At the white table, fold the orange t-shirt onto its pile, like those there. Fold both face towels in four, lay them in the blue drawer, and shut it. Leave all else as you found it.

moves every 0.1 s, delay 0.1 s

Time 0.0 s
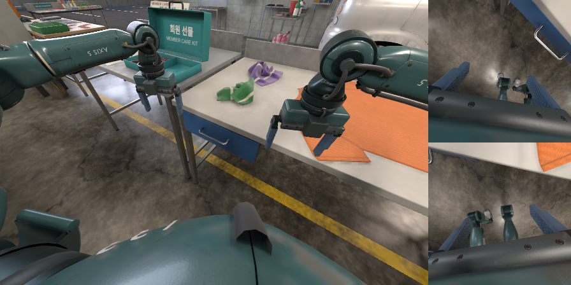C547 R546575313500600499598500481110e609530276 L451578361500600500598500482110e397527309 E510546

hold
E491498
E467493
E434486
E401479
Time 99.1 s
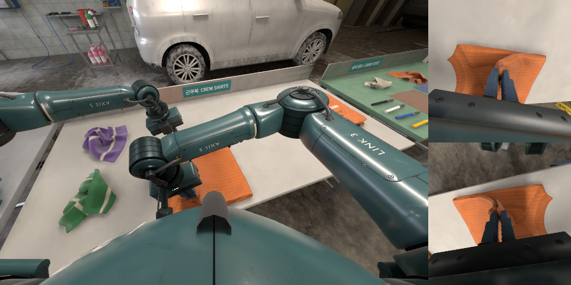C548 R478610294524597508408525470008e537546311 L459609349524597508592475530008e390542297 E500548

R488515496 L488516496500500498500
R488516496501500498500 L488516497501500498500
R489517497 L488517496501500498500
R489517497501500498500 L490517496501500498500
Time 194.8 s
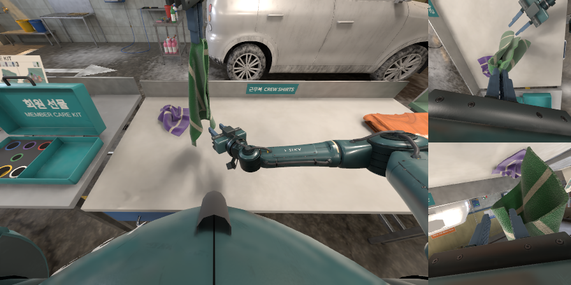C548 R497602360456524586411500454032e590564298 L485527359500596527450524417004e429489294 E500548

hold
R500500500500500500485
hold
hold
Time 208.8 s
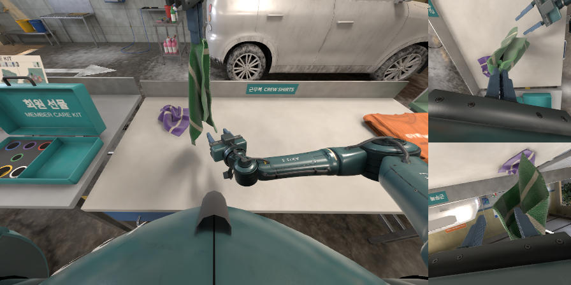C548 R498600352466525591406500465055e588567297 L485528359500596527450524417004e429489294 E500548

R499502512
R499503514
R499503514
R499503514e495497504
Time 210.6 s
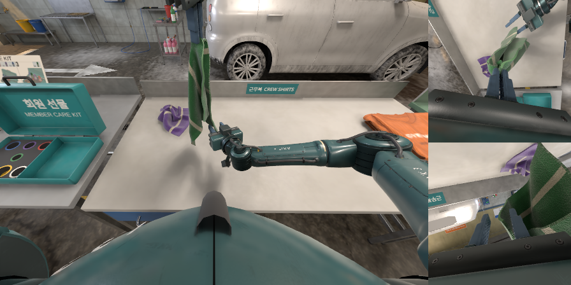C548 R497603364467525591406500465033e585566300 L485527359500596527450524417004e429489294 E500548

hold
hold
hold
hold
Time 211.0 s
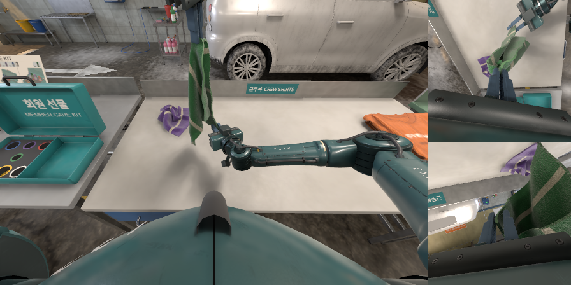C548 R497603364467525591406500465014e585566300 L485527359500596527450524417004e429489294 E500548

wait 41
R500500500500500500493
R500500500500500500493
R500500500500500500495
hold
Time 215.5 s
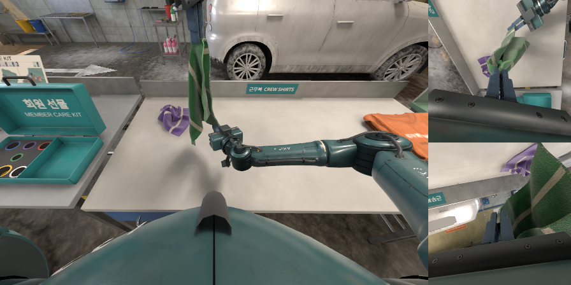C548 R497603364467525591406500465005e585566300 L485527359500596527450524417004e429489294 E500548

hold
hold
hold
R500500500500500500490
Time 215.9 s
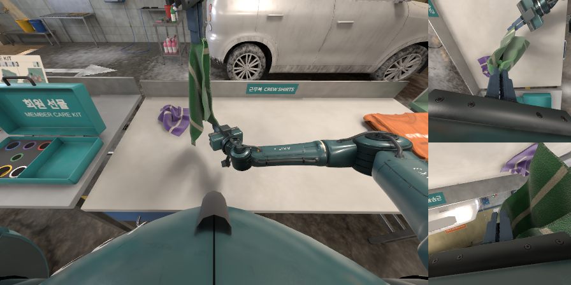C548 R497603364467525591406500465003e585566300 L485527359500596527450524417004e429489294 E500548

hold
hold
hold
hold
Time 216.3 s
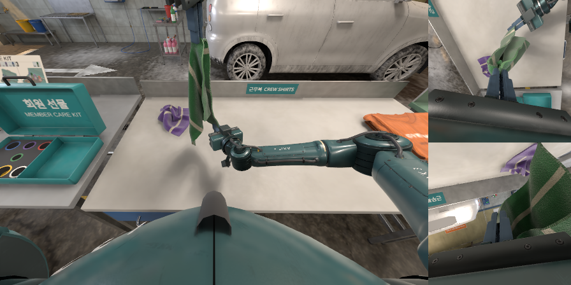C548 R497603364467525591406500465003e585566300 L485527359500596527450524417004e429489294 E500548

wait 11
R501499500500499500500 L499500500500502500500
R502498500500497500500 L498501500500505501500
R503497500500495500500 L498501500500508502500
R503496500499494499500 L498501500500510503500
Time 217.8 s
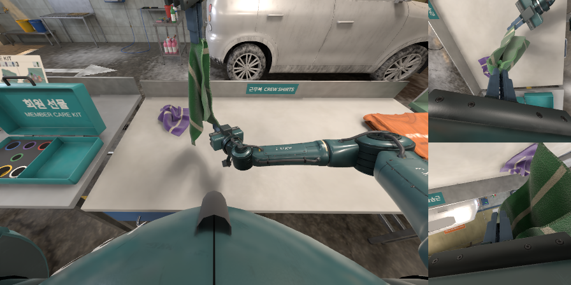C548 R497603364465525590407500464003e586565300 L484528359500596527447523419004e429489294 E500548

R504495500499493499500 L497502501500511504500
R504495499498492499500 L496502501500512504500
R504496499498491499500 L497502500500513504500e497500499
R505495500499491499500 L497503500500514504500
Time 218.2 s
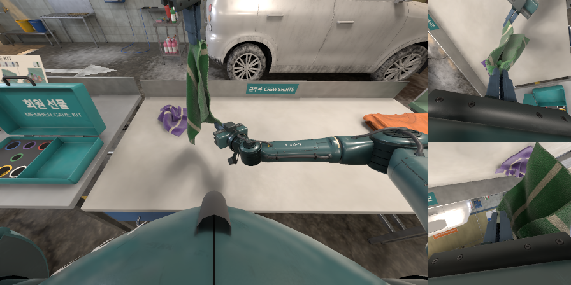C548 R499601364456527586411500455003e591561298 L483528359500596527433520428004e427490295 E500548

R505495500499491499500 L497503501500514504500
R505495499499491499500 L496503501500514504500
R505495499499492499500 L496503501500513504500
R505495499498492499500 L496502500500513504500
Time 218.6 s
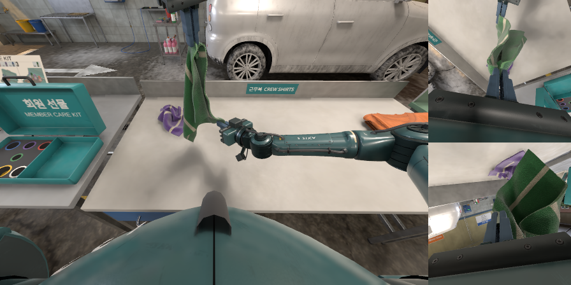C548 R501599364447529580417501444003e596556296 L482529359500596528420517442004e426490295 E500548

R505495500498491499500 L497502500500513504500
R506495500499491499500 L497503501500514504500
R505495499499492499500 L497503501500514504500
R505494499499492499500 L496503501500513504500
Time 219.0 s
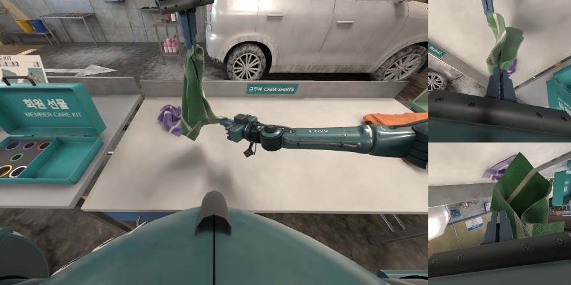C548 R503596364437531571426500433003e601552294 L480531359500596528409511461004e424492296 E500548

R505494499498491499500 L496503500500513503500
R506495499498491498500 L496504500500514503500
R506495499498493497500 L497504501500514504500
R506495499498494497500 L497503501500513504500
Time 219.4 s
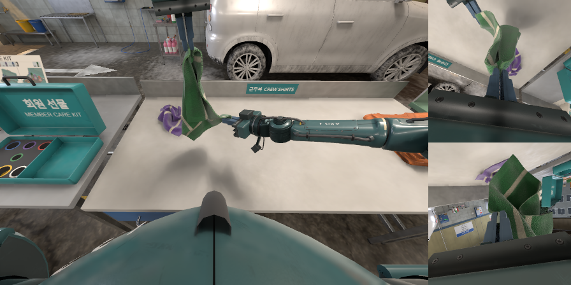C548 R506594363429534562434500425003e603547293 L478532360500596528402506480004e422493296 E500548

R507496500498494497500 L496503501500513504500
R508496500498494496500 L496504500500513504500
R508496500498494495500 L496505500500513504500
R507496500498494496500 L496505501500514504500
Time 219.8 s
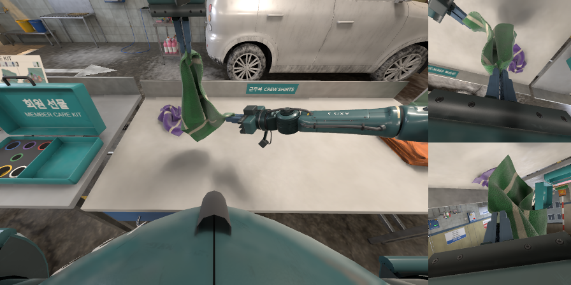C548 R508592363426539554441501419003e604539293 L477534360500596528400500500004e420494297 E500548

R507496500498495496500 L496504501500514504500
R508496500498495496500 L497504501500513504500
R508495499498494496500 L497504501500513504500
R508495499498494496500 L496505501500513504500
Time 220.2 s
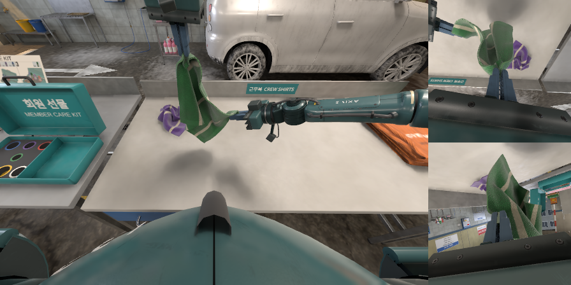C548 R512590363424545547448501414003e604531293 L475536360500596528402494520004e418496297 E500548

R508495500497494495500 L496505501500514504500
R507496500497495495500 L496505500500514504500e496500499
R508495500498495496500 L496505500500513504500
R508495499498494496500 L496505500500513504500
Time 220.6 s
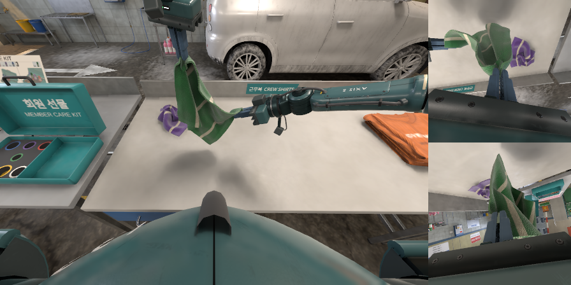C548 R515588363424552538456501410003e602524293 L474538361500596528409489539004e417497298 E500548

R508494499498494496500 L497506501500513504500
R507495499498494496500 L497506501500513503500
R507494499498494496500 L496506500500514504500
R507493499498495496500 L496506500500514504500
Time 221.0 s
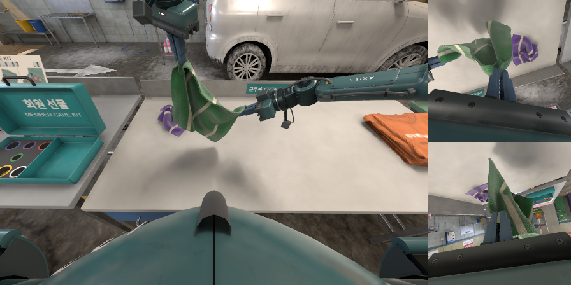C548 R519586362424557530464501407003e601520293 L472540361500596528419484556004e415498298 E500548

R508493499499496494500e497490499 L496506500500513504500
R508493499500496491500e497489498 L496506500500513504500
R508492499501497490500e497487497 L496506500500513504500
R508491500502498489500e496484496 L496507500500514504500
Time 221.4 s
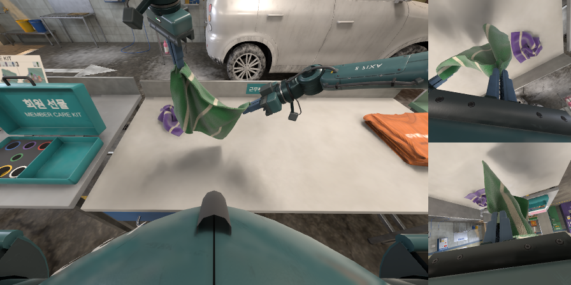C548 R521583362427563525469502405003e600516292 L470543361500596528431480569004e413500298 E500548

R509490499503498488500e496484496 L495508500500514504500
R509489499503497488500e496484495 L495508500500513504500
R509489499503497489500e496485496 L495508500500513504500
R508489499503498488500e496487496 L496508500500513504500
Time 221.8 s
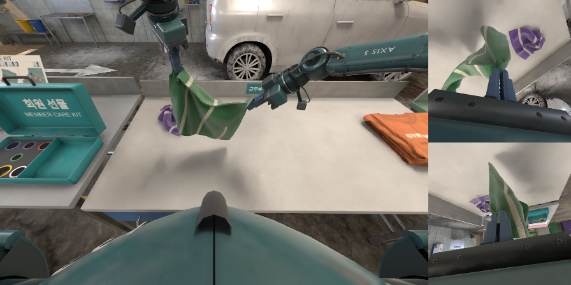C548 R526578362439575524474511404003e598509290 L468546361500596528450476583004e410502298 E500548

R508489499502498488500e496488496 L496508500500513503500
R507488499502498489500e496490497 L496508500500513503500
R506487499503497489500e496490497 L497508500500514504500
R505487499503497488500e494490498 L497509500500513504500
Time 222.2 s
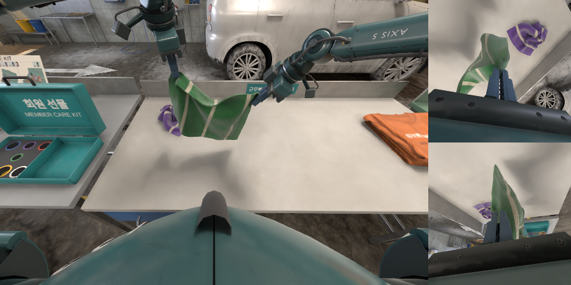C548 R529573361452584526480518404003e597504289 L467550361500596528468474591004e408504298 E500548

R505488500502498487500e492491500 L497508500500511503500
R505488500501498487500e491492501 L498507500500508503500
R504488500501498487500e490493503 L499507500500506502500
R505488500501499486500e490494503 L499507500500506502500
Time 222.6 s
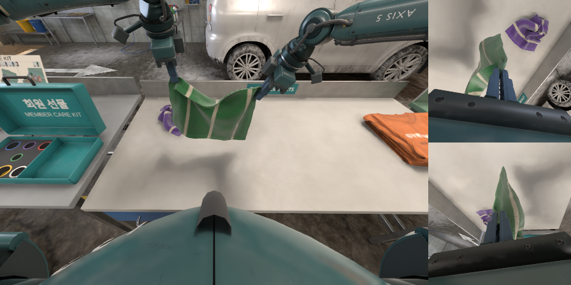C548 R531569361465590527486523404003e594500288 L465553361500596528484473595004e407506299 E500548

R504488500501499486500e489494504 L498507500500506502500
R504488500500499487500e489495504 L498507499500505501500
R504488500500498487500e489496504 L499506500500505501500
R503489500501498488500e489495503 L499505500500505501500
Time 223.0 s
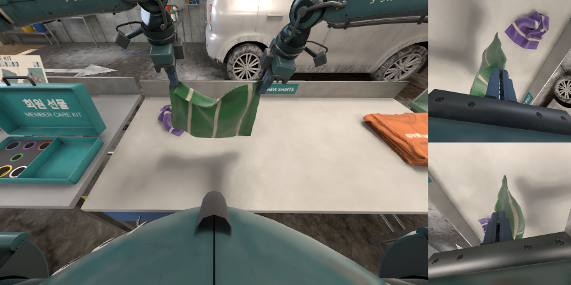C548 R534563361486595527494526404003e589497290 L465557361500596528493472596004e406507299 E500548

R502492500501499491500 L499504500500504501500
R501493500500500493500 L500503500500503501500
R501496500 L500502500
hold
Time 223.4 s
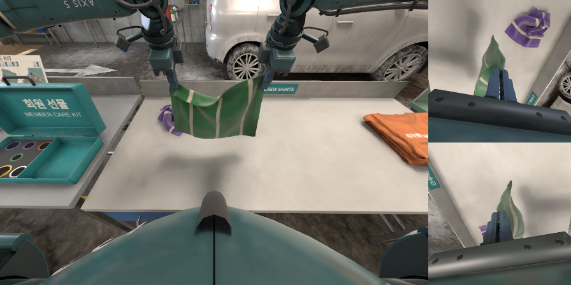C548 R534559361499596527499527404003e584495291 L464558361500596528500472596004e405508299 E500548

hold
hold
hold
hold
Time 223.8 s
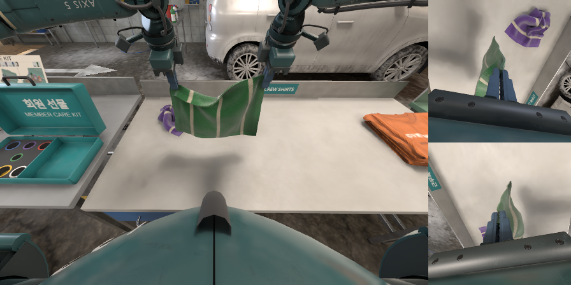C548 R535558361500596527499527404003e584495291 L464559361500596528500472596004e405508299 E500548

R501503502501499500500 L499505502
R502506505 L497511505
R503510507 L496517507501500500500
R504512508501500500500 L495521508
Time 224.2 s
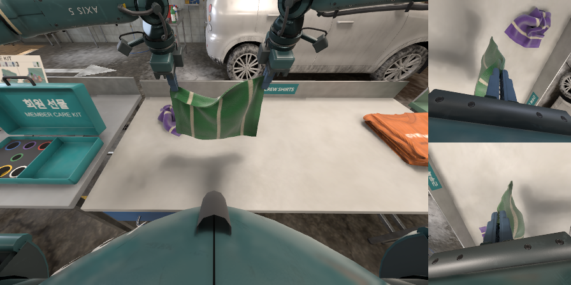C548 R535560363500596528500528404003e584495291 L464562362500596528500472596004e405509300 E500548

R504515508502500500500 L495524508502500500500
R504516507502500500500 L496526507
R502518505e506514506 L497526505502501500500
R501518503501500500500 L498526503
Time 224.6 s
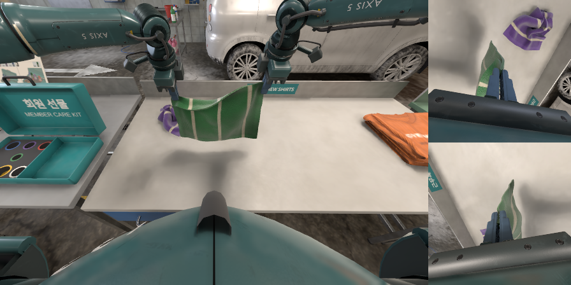C548 R537567366500595530500530405003e585498293 L462572366500595530499470595004e404514301 E500548

R501521501501500500500 L499526500
R501523500 L500525499
R500524499 L500525499
R500524498e504513505 L500524498e501507502
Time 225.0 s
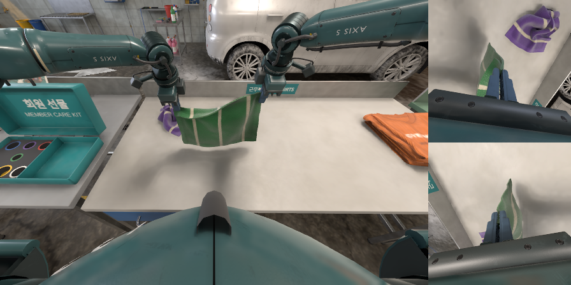C548 R537576366500595531500531405003e586503296 L461584366500595531500469595004e403519302 E500548

R500522498e506516505 L500522497
R500519497e505513504 L501517497
R500515495 L500514496
R499511492 L499512493
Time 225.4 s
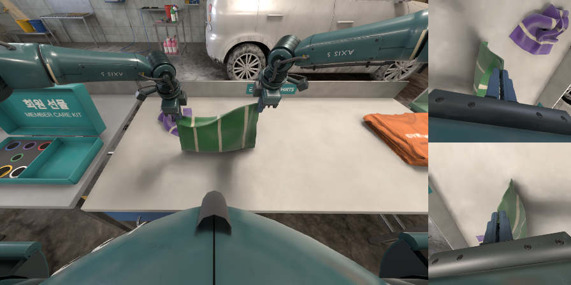C548 R537585365500595531500531405003e588509298 L462593365500595531500469595004e403523303 E500548

R500509488 L499510489
R501508485 L500508486
R500507482 L501506484
R500507480e510504495 L501506483
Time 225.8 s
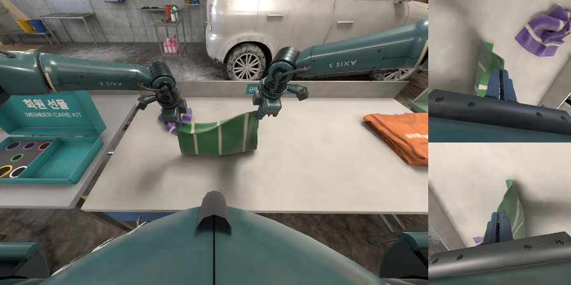C548 R537589360500595531500531405003e590510297 L461596360501595531500469595004e401524302 E500548

R500507480e512508495 L500507482
R500508480e511506495 L500508481
R500508480499500500500 L500507482
R500508479 L500508481499500501500
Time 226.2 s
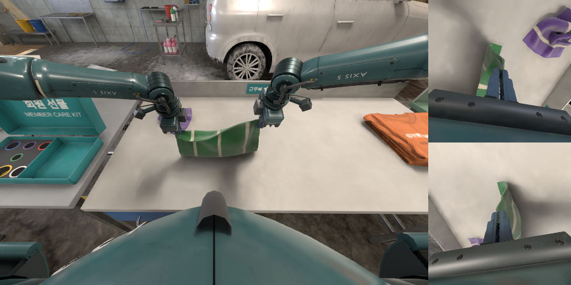C548 R537592351500595531500531405003e594512295 L462600352501595531500469595004e398524301 E500548

R501508479499499500500 L500508480498500501500
R501508479498499500500 L500508480
R500508478 L500508479499500500500
R500509478e507506497 L500509478498500500500
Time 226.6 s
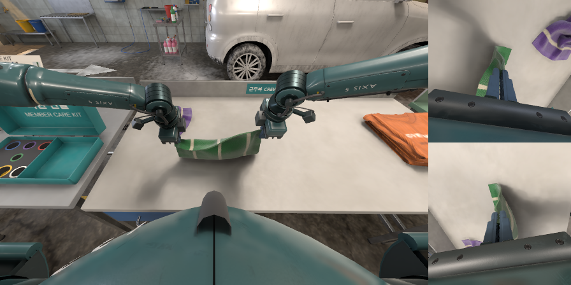C548 R537596341500596529500529404003e597512293 L462603343500596529500471596004e396525300 E500548

R500509478499500500500e509511497 L500509478
R500509477498500500500e508510497 L501509477
R500508478 L500508478499500500500e497500498
R500508478499500500500 L500509479498500500500
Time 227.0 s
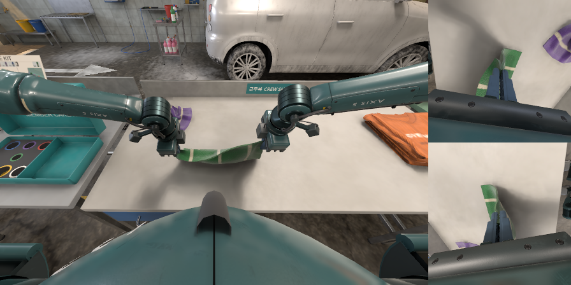C548 R537599333500596527500527404003e600516291 L462606335500596528500472596004e394526299 E500548

R501509479498500500500 L500509480498501500500
R501510481498500500500 L500510480498501500500
R500510481497500500500 L500510480497500500500
R500510481496499500500 L500510480496500500500
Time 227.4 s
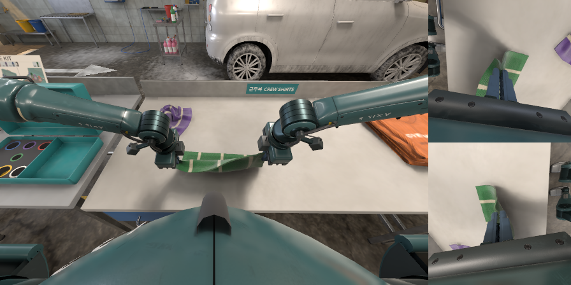C548 R537603323500597525500525403003e602517291 L462611325500597525500475597004e393527298 E500548

R500511482496500500500 L500510481496500500500
R500511482496500500500 L500511482496500500500
R500511482496500500500e502510501 L500511482496500500500
R500510484496500500500e505514500 L500511482497500500500
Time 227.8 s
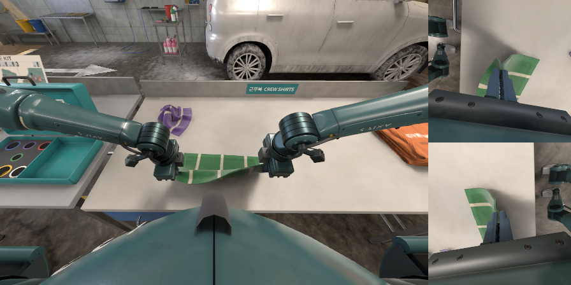C548 R537608315500598519500519402003e603520291 L462615316500598519500481598004e393530298 E500548

R500510485497500500500e502513501 L501511483497500500500
R500509487497499500500 L501509486497501500500
R500508489 L500508489497501500500
R500506492498500500500 L499506491498500500500
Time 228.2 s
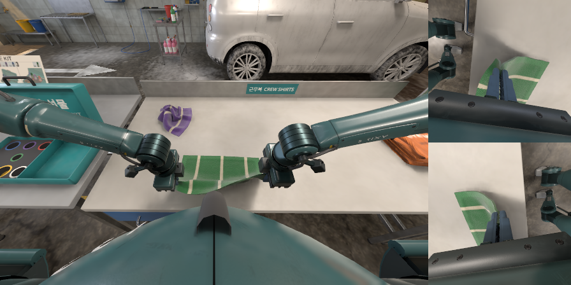C548 R537612309500599515500515401003e604525291 L462620310500599515500485599004e393533299 E500548

R500503496 L500503495
L500501498499500500500
L500500500
hold
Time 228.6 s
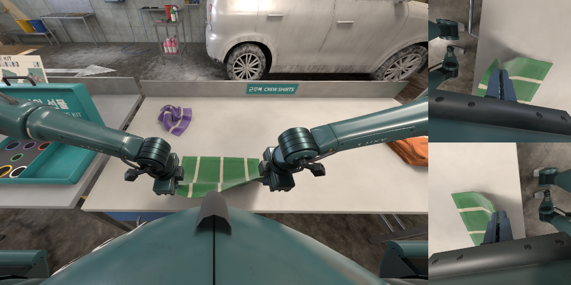C548 R537613307500599514500514401003e604526291 L462621308500599514500486599004e393534299 E500548

hold
hold
R501498503497500500500 L500498502498500500500
R502497506495500500500 L500496505495500500500e503492501
R503496509493500500500 L500495507492500500500e503493501
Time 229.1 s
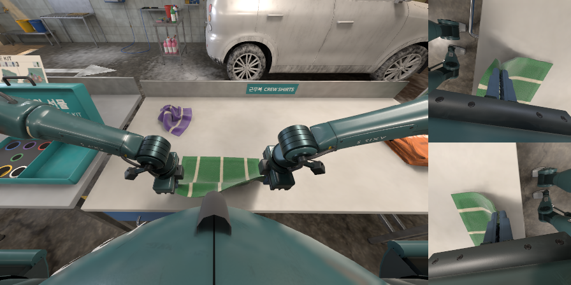C548 R537613308500599511500511401003e604525291 L462620308500599512500488599004e393534299 E500548

R505496512491500500500 L500494509491500500500e503495501
R505497514489500500500 L500495510489500500500
R504497514488500500500 L500495511488500500500
R503498514489500500500 L500497511489500500500
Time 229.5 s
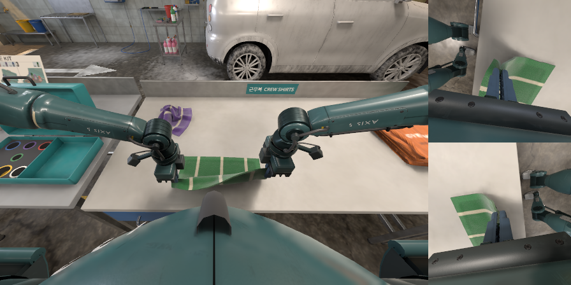C548 R539611313500600497500497400003e604525292 L462618313500600497500503600004e394531300 E500548

R503500515491500500500 L500499511490500500500
R503503516492500500500 L500501512492500500500
R502505516493500500500 L500503512493500500500
R502507516494500500500 L500505512494500500500
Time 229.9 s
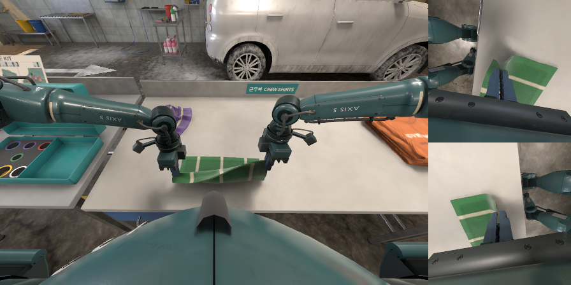C548 R541612320500599484500484401003e601526295 L462618318500599484500516599004e397533301 E500548

R502509515494500500500 L500506512494500500500
R502511515494500500500 L500507513494500500500
R502511515494499500500 L500508512494500500500
R501512515494500500500 L499509511494500500500
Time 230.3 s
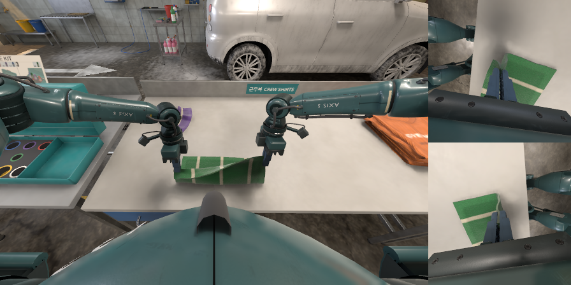C548 R542616326500597474500474403003e596530299 L462620323500597475500525597004e401536303 E500548

R501513514494500500500 L499509511494500500500
R501513514494500500500 L500509511494500500500
R501512513494500500500 L500508510494500500500
R501512513495500500500 L500509510494500500500
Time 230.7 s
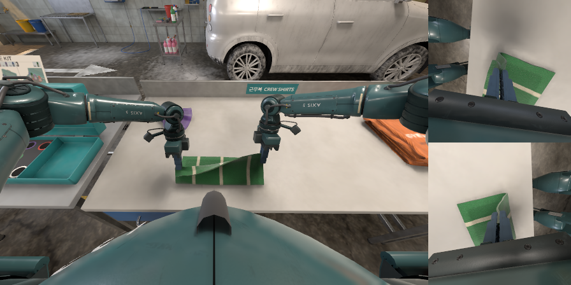C548 R542621333499594465500465406003e590536303 L462624328500594466500534594004e405541306 E500548

R501512512496500500500 L500509510495500500500
R501513512495500500500 L500509510495500500500
R500514512495500500500 L500510509495500500500
R500514512496500499500 L500511509495500500500
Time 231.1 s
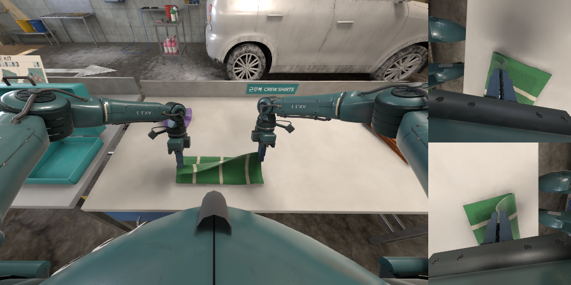C548 R543627338499591458500458409003e583542306 L462628332500591458500542591004e411546308 E500548

R501514511496500499500 L500511508495500500500
R501515511495500500500 L500511508496500500500
R501516510495500500500 L500512508496500500500
R500515509496500500500 L500511507496500500500
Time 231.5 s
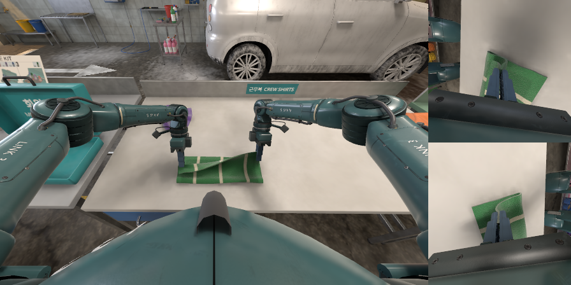C548 R543633342500588452500452412003e574549309 L462633336500588452500548588004e418551309 E500548

R500513508497500500500 L500511506496500500500
R500510507497500500500 L500509504497500500500
R500508505 L500506503497500500500
R499504502499499500500
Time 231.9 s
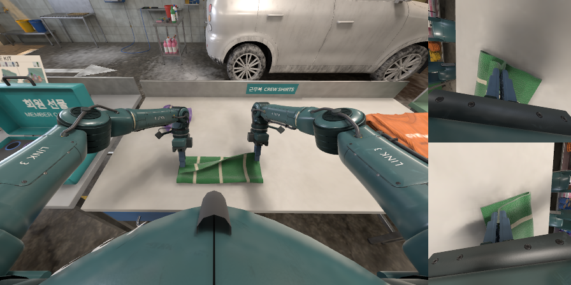C548 R543639345499585447500447415003e563558310 L462637338501585448500552585004e425557310 E500548

hold
L500500500
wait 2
R500500500500500500510 L500500500500500500510
R500500500500500500516 L500500500501500500520
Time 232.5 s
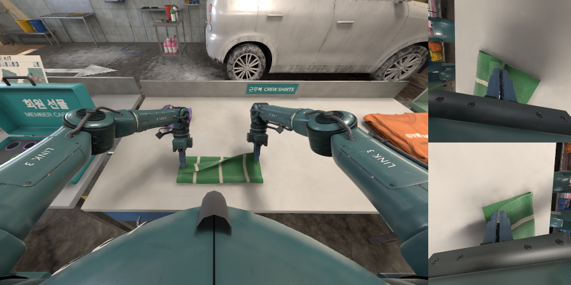C548 R543639346500585447501447415003e560559310 L462638338501585447500553585004e427558310 E500548

R500499500501500500500 L500499500
R500498500502500500520 L500498501501500500526
R501498501503501500500 L500497501503500500500
R500497502503500500507 L500496501505500500518
